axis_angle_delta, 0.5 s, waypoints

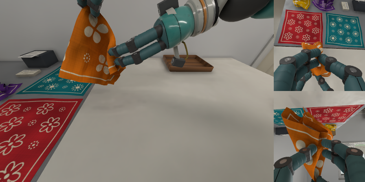R 415 40 967, -1 92 -40, -100 -1 0, 8, tips 0 -13 146, 12 12 146, -12 12 147. L 425 80 1052, 7 61 -79, 100 -2 7, 0, tips 0 7 143, 12 -6 145, -12 -7 145. Base. Head 0 38. Camera 194 0 1035, 79 0 -61, 0 -100 0

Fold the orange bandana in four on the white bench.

right position: 0.0 -0.9 0.0; rotation: 1.00 -0.02 0.06 0.5; gripper: 2.2; thumb: 0.0 -0.6 0.0; index: 0.0 0.7 0.0; middle: 0.0 0.7 0.0
left position: 0.0 0.0 0.0; thumb: 0.0 -0.8 -0.4; index: 0.0 0.7 -0.3; middle: 0.0 0.7 -0.3
base: 0.0 0.0 0.0
